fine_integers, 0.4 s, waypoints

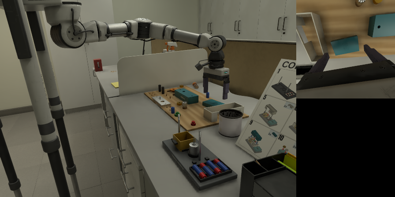R 826 -123 77, 0 1 -100, -15 99 1, 110. Base. Camera 263 -887 382, 28 90 -32, 94 -32 -7
82623,-12265,7676,-2387,31321,97,10951,0,0,0

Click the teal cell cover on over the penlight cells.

82615,-12259,3086,-2282,31338,-21,10951,-12,7,1
